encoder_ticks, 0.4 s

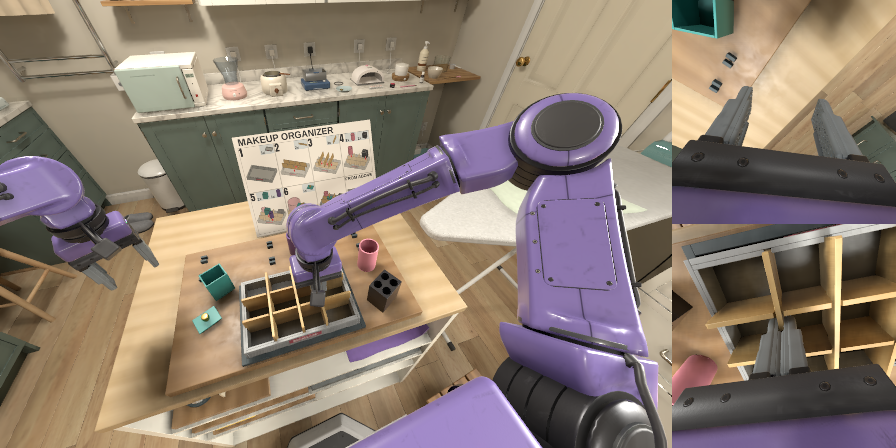R joints 131 30 50 120 -45 -71 95, 401 -97 79, 0 0 -100, 8 100 0, 4. L joints 137 38 39 92 -28 -89 82, 538 252 167, 0 0 -100, -38 92 0, 66. Torso joints 699. Base. Camera 125 -30 586, 65 -26 -71, -37 -93 0
3540,2384,2614,3418,1537,1242,3132,4,3610,2479,2497,3097,1734,1032,2977,66,699,0,0,2048

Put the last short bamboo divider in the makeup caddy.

3540,2384,2613,3417,1538,1243,3131,22,3609,2479,2497,3095,1735,1032,2977,66,699,0,0,2048
